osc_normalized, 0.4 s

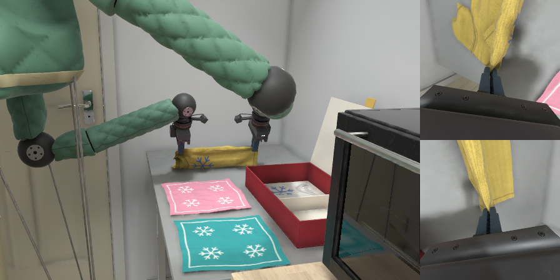R 858 -99 82, 20 35 -91, 45 80 41, 4. L 598 47 85, 20 35 -91, -45 -80 -41, 4. Base. Camera -240 -1070 506, 64 72 -26, 75 -66 1

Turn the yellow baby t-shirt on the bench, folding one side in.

[-0.060, -0.108, -0.139, -0.032, 0.016, -0.002, 0.93, -0.062, -0.110, -0.145, -0.013, 0.043, 0.018, 0.93, 0.000, 0.000, 0.000]
